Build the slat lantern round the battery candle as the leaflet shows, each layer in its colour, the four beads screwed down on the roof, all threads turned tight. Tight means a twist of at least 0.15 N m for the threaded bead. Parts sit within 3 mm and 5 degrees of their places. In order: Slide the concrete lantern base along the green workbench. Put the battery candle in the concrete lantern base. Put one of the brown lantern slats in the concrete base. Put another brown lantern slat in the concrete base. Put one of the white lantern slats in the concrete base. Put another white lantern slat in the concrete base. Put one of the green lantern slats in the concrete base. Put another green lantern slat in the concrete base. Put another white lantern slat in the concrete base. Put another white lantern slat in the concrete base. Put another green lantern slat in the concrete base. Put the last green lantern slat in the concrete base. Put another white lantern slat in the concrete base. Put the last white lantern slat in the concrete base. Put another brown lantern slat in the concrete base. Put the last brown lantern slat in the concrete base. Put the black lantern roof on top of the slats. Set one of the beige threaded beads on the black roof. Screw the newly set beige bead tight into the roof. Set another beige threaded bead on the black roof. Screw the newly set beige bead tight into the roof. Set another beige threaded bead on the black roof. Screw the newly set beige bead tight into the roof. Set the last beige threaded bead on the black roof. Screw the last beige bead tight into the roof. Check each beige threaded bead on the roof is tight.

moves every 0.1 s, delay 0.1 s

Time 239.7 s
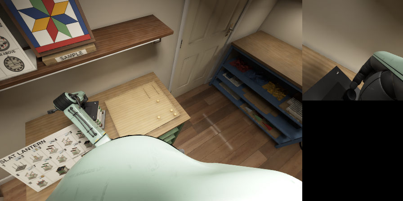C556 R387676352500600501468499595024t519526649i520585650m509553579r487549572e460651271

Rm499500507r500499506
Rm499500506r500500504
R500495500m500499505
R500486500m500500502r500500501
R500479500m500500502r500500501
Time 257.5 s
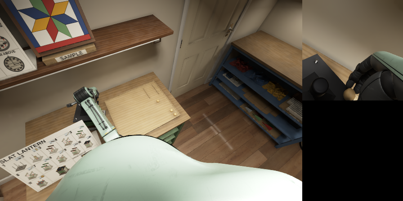C556 R399684367501600501453500588025t519534649i531578649m508578649r487549578e467652277

R500500501499467501500r500500501
R500501501499468501500
R500500500499467501500
R499500500499466501500
R499500501499465501500
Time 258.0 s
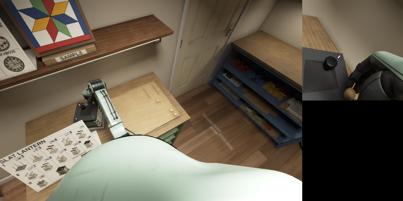C556 R399684367501600502409500541025t519534649i531578649m509578649r487549579e469648286

R500500501498464500500
R500500501498463500500
R499499501499463500500
R500499501499465500500
R500499500498467500500
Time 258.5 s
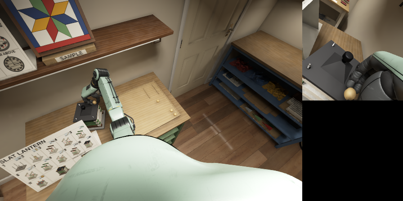C556 R399684367500600502404501473025t519534649i531578649m509578649r487549579e464635303

R500498500498470500500
R499498500499474500500
R499499500500478500500
R500499500500480500500
R500499500500486500500
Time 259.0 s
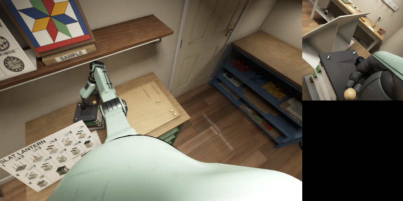C556 R399684367500600501426500433025t519534649i531578649m509578649r487549579e458621314

R500499500500494499500
hold
R500499500500500500500
Rt500501500i500501501
Rt500505500i500498501m500497501
R500500500500501500500t500506500i500496500m500496500
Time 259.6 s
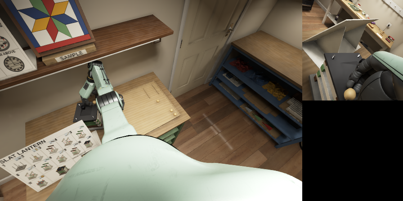C556 R399684367500600500432500426024t520535649i531579650m509578650r487549579e455614318

R500500500500503500500t500506500i500494500m500495500
R501500500500505500500t500500499i500498500m500494500
R501501500500511500500t500504498i500498499m500499499
R501501499500518500500t501509497i499496498m499497498r500500498
R501500499500522500500t502514497i499494498m499496497r500500496
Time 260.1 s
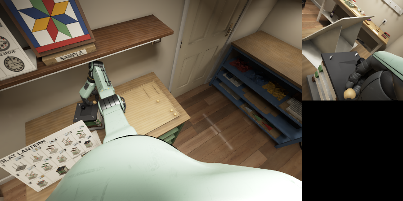C556 R399684367500600500423501436017t519538648i531575650m509574650r487549579e459622313

R500500500500526501500t502514496i499494498m499494497
R500500499500530501500m500494498r500500497
R500500499500532500500i499493498m500495498r500500497
R499500499500534500500t502512497r500500497
R499500499501537500500r500501497
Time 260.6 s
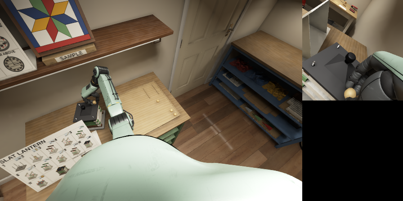C556 R399684367500600500401500487015t519540648i531575650m508573649r487549574e467640298

R499500499501537500500r500501497
R499500499501536500500
R499500499501535500500r500501497
R499500499500534500500
R499500499500533500500
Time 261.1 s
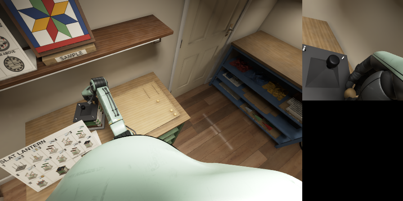C556 R399684366500600500416500554015t519540649i531575650m508573649r487550569e469650282

R499500499501532500500t503513496r500501499
R499500500501532500500
R499500500501532499500
R498500500500533499500
R498500500500533499500
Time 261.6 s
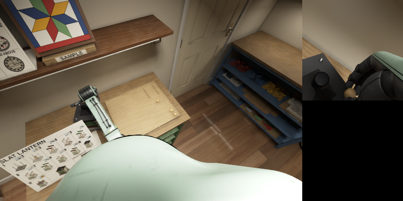C556 R399684366499600500458500591015t519540648i531575650m508573649r487551568e467652276

R498500500500534499500
R498500500500535499500
R499500500500536499500
R499500501500538499500
R498500501500539498500
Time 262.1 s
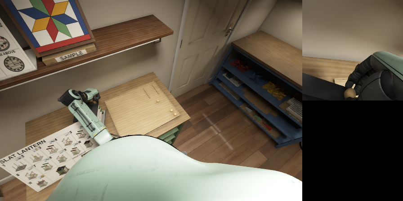C556 R399684366498600500531500595015t519540648i531575650m508573649r487552568e453645279

R499500501499538498500
R499500501499537499500
R499500501499535499500
R500500501499532499500
R500500501499527499500
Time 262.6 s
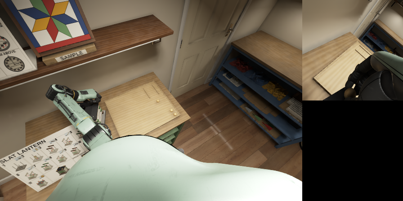C556 R398684366499600501582500557015t519540648i531575650m508573649r487552568e440632288

R500500501499522499500
R500499500499520500500
R501499500499517500500
R501500500499510500500
hold
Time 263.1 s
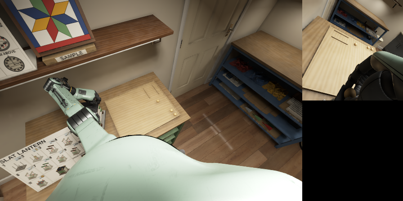C556 R398684366500600501599500517015t519540648i531575650m508573649r487552568e431615299

R501499500
hold
Rt502508498i499495499m500497499
R501500501500499499500t501502500i500499500m500499500
R501500501500498500500t500499500i500501500m500501500
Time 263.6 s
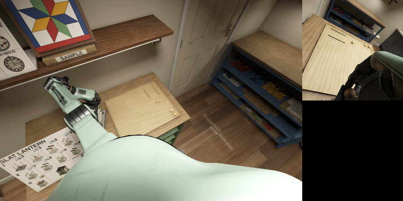C556 R398684366500600501599500515016t519539648i531575650m508573649r487552568e431613300

R501500501500495500500
R501500502500491500500i500501500m500501500
R500500501500485500500t500500499i500502500m500502500
R500500500500480500500t501499500i500503500m500503500
R501500499500477500500t501499500i500501500
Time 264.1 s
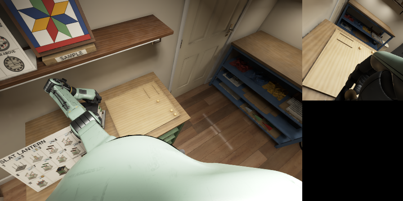C556 R398684367500600500594500533021t519537648i532577650m508576649r487552568e434620296

R501500499500473500500
R501501499500470500500
R501501500501468500500m500499500
R500501500501464500500
R501500500500462500500
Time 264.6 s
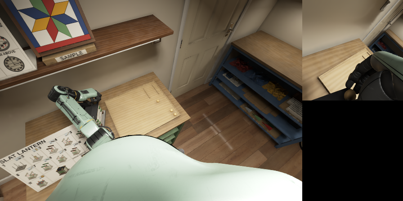C556 R398684367500600500555500583023t520535649i532578650m508577649r487552568e448641282

R501500500500462500500
R501501500500463501500t499500500r500499501
R501501500500464501500
R500500500500465501500r500500501
R500500500500466501500
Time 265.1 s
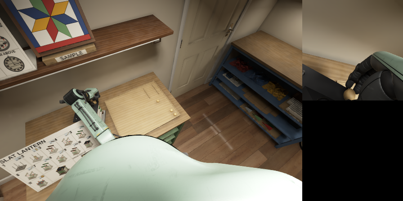C556 R399684366501600500494500600023t519535649i532578650m508576649r487551568e460649277

R500501500500467501500t500499500m500501500r500499504
R500500501500467501500i499500500r500499506
R501500501499468501500m500501500r500499507
R500501501499468501500r500499506
R500501501499468501500r500499504
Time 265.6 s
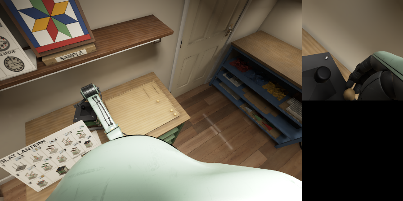C556 R399684367501600501430500572024t519534649i531578650m508577649r487549577e469651279

R500500501499467501500r500499503
R500499501499466501500m500501500
R500500500499465500500
R500500500499464500500
R500500501498463500500
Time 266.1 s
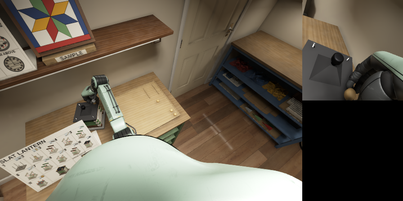C556 R399684367501600502401501513025t519534649i531578650m508578649r487548580e468644292

R499500501498463500500
R500499501498465500500
R500499501499468500500
R500498500499470500500
R500498499499474500500
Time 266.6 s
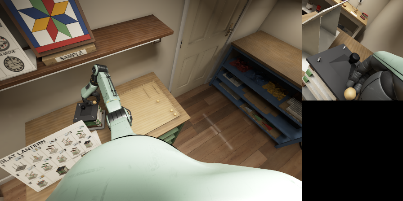C556 R399684367500600501414501450025t519534649i531578650m508578649r487548580e461627309

R499499500499478500500
R499500501500480500500
R500499501500487500500
R501499500500495499500
hold
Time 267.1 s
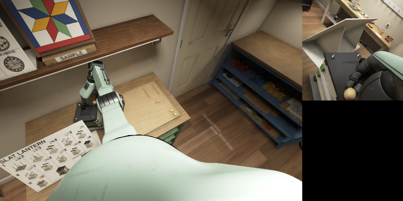C556 R399684367500600500432500426025t519534649i531578650m508578649r487548580e455613318

hold
R500500499500501500500t501501500i500499500
R499500500500502500500t501504500i500495500m500497500
R499500500500504500500t500505500i500495500m500496500
R500500500500507500500t500505500i500497500m500496500
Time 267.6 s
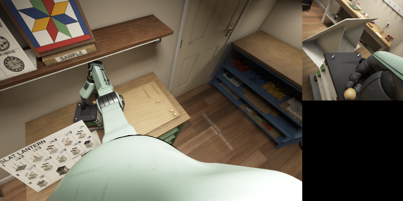C556 R399684367500600501431501428021t520537649i531576650m508577649r487548580e455614317

R501500500500513500500t500499500i500500499m500496501
R501500499500520501500t500501499i500498499m500501500
R501501499500524501500t501506498i499495499m500498499r500500499
R501501500500527500500t502512497i499494499m500496498r500500497
R500500500500531500500t502514496i499493498m500493497r500500496
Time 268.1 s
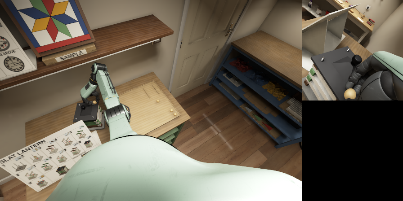C556 R399684367500600500408501460016t519539648i531574650m508575650r487548578e463631307

R500500499500534500500t502512497r500500496
R500500499500536501500r500500497
R500500499501536500500m500495498r500500497
R500500499501536500500t502512497r500500497
R499500499500536500500r500501497
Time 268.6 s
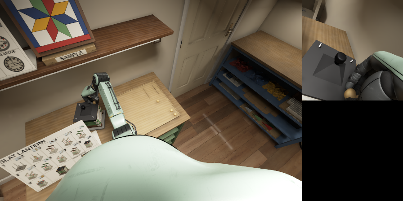C556 R399684367500600500404500528015t519540648i531573650m508574649r487548573e469646289

R499500500500535500500r500501497
R499500500501533500500
R499500500501532500500r500501497
R499500500501532500500
R499500500500532499500
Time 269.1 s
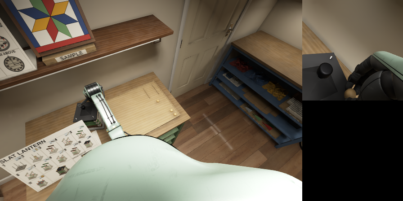C556 R399684366499600500441499581015t519539648i531573650m508574649r487550568e469652278

R499500500500532499500t503512497r500502499
R499500500500533499500
R499500500500534499500
R499500500500535499500
R499500500500536499500
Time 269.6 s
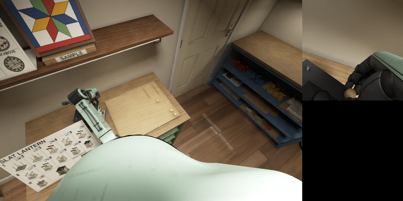C556 R399684366499600500502500600015t519539648i531573650m508574649r487552567e461650276

R499500500500537499500
R499500500500538499500
R500500500499538499500
R500500501499538499500
R500500501499537499500
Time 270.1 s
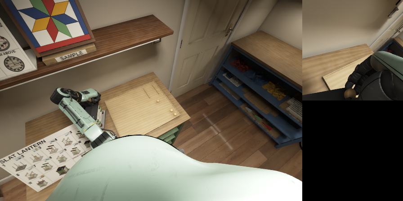C556 R398684366499600501568500573015t519539648i531573650m508574649r487552567e445638284

R500500500499533499500
R500500500499530499500
R500500500498526500500
R501500500499522500500
R501500500499519500500
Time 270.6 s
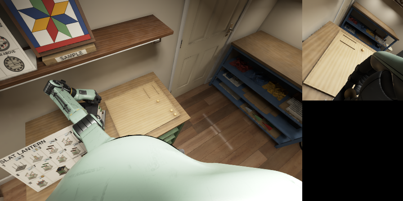C556 R398684366500600501596500527015t519540648i531573650m508574649r487552567e433620296

R501500500499514500500
hold
hold
hold
Rt502508498i499496499m500496499
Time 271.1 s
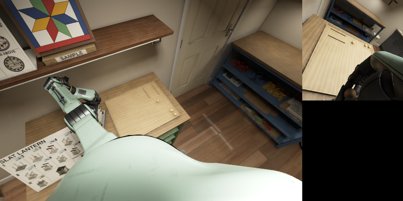C556 R398684366500600501599500515015t519539649i531573650m508574649r487552567e431613300

R501500500500498500500t500503500i500499500m500499500
R501500501500496500500t500499500i500501500m500501500
R501500501500493500500
R500500501500486500500i500501500m500502500
R500500501500479500500t500500499i500502500
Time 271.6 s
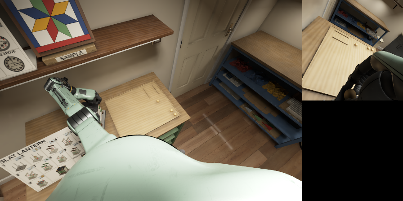C556 R398684367500600500597500524019t519537649i531574650m508575649r487552567e432616298

R500500500500477500500t500498500i500503500m500503500
R501500499500474500500t500498500
R501500499501471500500m500501500
R501500499501468500500i500501500m500499500
R500500500500465500500m500499500r500499502
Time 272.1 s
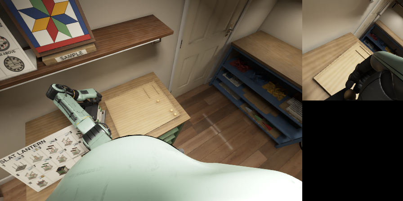C556 R398684367500600500573500568024t519535649i531577650m508578649r487552567e442634287

R501501500500463500500m500501500r500497507
R501501500501462500500r500497508
R500500500501462501500r500498508
R501500500500463501500
R501500500500465501500i499501500r500500503
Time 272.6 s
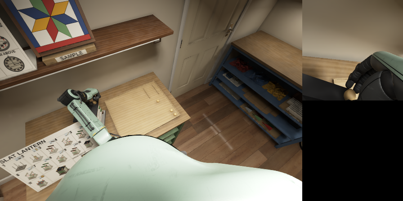C556 R399684367501600500510500599024t519535649i531577650m508578649r487548577e457648278

R500500500500466501500r500500502
R500500501500467501500
R500500501500467501500
R500501500499468501500
R500500500499468501500
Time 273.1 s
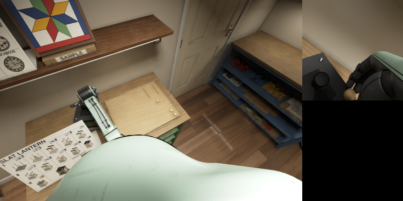C556 R399684366501600501442500582025t519535649i530578650m508578649r487548579e468652278

R500500501499468501500
R500500501499467500500
R500500501499466500500
R500500501499465501500
R500500501499465501500
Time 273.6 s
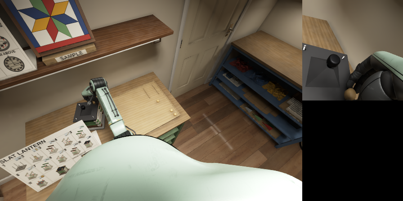C556 R399684367501600501404500529025t519535649i530578650m508578649r487548579e469647288

R500499501499464500500
R500499501498462500500
R500499501498464500500
R500499500499467500500
R500499500499470500500
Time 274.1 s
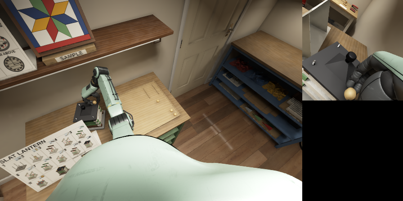C556 R399685367500600501405501468025t519535649i530578650m508578649r487548579e465635303

R499498500499474500500
R499499500499477500500
R500499500500479499500
R500499500500485499500
R500499500
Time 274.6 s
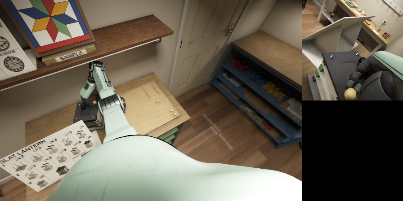C556 R399684367500600500431500427025t519535649i530578650m508578649r487548579e455614317

R501499500500499500500
hold
hold
Rt500504500i500497500m500497500
R499501499500501500500t500505500i500496500m500496500
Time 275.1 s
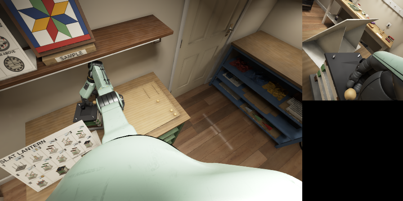C556 R399684367500600500432500427025t519535649i530578650m508578649r487548579e455614318

R499501498500504500500t500505500i500496500m500496500
R500500498500507500500t500500499i500495500m500496500
R500500499500514500500t500500499i500501500m500496500
R500500499500520500500t501504499i500499500m500500499
R501500499500523500500t502510498i500498499m500499499r500500499
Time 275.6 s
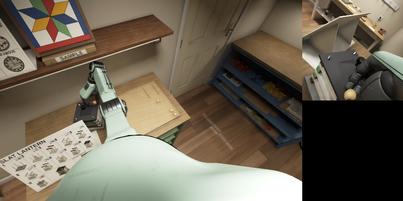C556 R399684366500600500421501439019t519536649i531575650m508573650r487548579e458621314

R501501499500527501500t502515496i499494498m500497498r500500496
R500501499500531501500t503515496i499494498m499495498
R500500498500534500500r500500496
R499500499500536500500t503513497r500500497
R499500499501537500500r500500497
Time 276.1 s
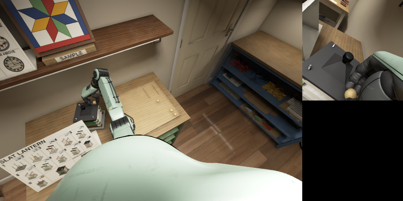C556 R399684366500600500400500493016t518539648i531574650m507574649r487548574e466638299

R499500499501537500500r500501497
R499500499500536500500
R499500499501534500500i499493498m500495498r500501497
R499500499501533500500
R499500499501533500500t502512497r500501498
